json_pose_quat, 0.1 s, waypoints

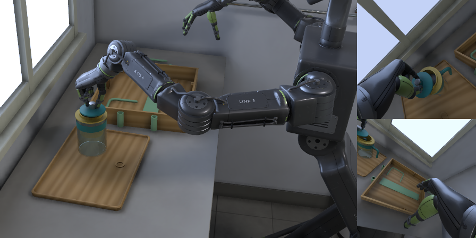R 447 -207 307, 0 0 -100, 100 0 0, 96, tips 15 -12 123, 21 106 124, 4 106 125, -13 107 122, -28 104 102. L 685 203 197, -1 -1 -100, -100 -1 1, 8, tips 15 -30 124, 16 -61 126, 6 -45 63, -10 -43 56, -22 -42 51. Camera 117 1432 991, 20 -83 -53, -96 -27 6
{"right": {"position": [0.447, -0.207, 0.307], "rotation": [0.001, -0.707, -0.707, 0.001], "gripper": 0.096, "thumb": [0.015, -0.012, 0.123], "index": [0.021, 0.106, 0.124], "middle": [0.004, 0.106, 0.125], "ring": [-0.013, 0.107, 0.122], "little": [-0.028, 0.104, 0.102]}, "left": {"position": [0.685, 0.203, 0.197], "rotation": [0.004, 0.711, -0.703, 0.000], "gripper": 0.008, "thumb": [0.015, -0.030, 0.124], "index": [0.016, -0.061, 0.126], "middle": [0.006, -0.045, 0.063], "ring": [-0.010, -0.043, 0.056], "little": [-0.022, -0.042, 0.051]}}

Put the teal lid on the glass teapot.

{"right": {"position": [0.447, -0.208, 0.307], "rotation": [0.001, -0.707, -0.708, 0.000]}, "left": {"position": [0.696, 0.184, 0.197], "rotation": [0.000, 0.712, -0.702, 0.005], "gripper": 0.000, "thumb": [0.016, -0.042, 0.121], "index": [0.018, -0.050, 0.122]}}
